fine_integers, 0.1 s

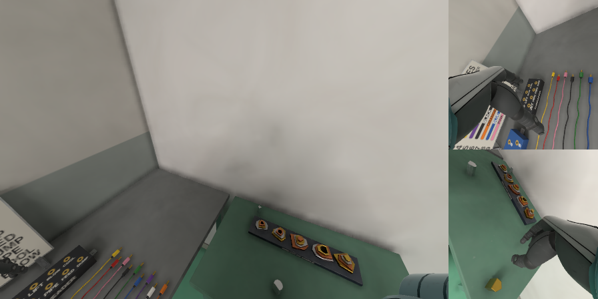R -54 -496 85, 1 0 -100, 92 -38 1, 19, tips 15 23 124, 15 71 126, 6 43 74. L 409 341 257, 0 0 -100, -100 0 0, 96, tips 15 12 123, 21 -106 124, 4 -106 125. Base. Head -25 30. Camera 108 -38 690, 79 -37 -50, -42 -91 0
-5408,-49579,8452,26080,17382,85,1909,1500,2318,12401,1506,7132,12567,646,4323,7417,40854,34123,25713,-22210,22216,-10,9600,1521,1200,12310,2116,-10567,12423,409,-10621,12529,0,0,0,-4349,5227

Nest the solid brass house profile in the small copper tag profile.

-10322,-48731,7952,26588,16732,11,1905,1514,2304,12403,1513,7051,12559,643,4335,7440,40851,34119,25695,-22208,22222,1,9600,1521,1200,12309,2116,-10567,12423,410,-10621,12529,-7,7,-1,-4327,5246
